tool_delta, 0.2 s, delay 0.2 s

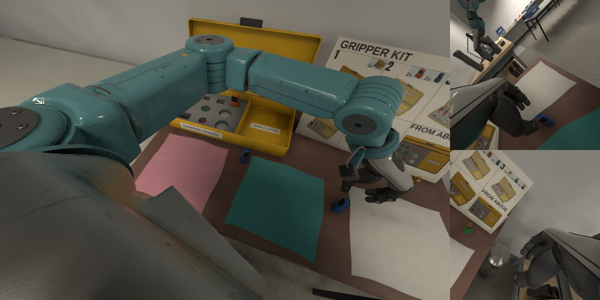R 646 294 47, 0 100 0, 58 0 82, 40, tips 15 19 124, 21 74 125, 4 74 125. L 297 364 146, -1 100 0, -94 -1 34, 35, tips 15 -22 125, 21 -71 126, 4 -72 125. Base. Head 43 54. Camera 476, 0 81 58, 100 0 0

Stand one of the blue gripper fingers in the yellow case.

R500500500500500500501t500500500i500501500m500499500 L505494530502500504493t500497500i500502500m500502500
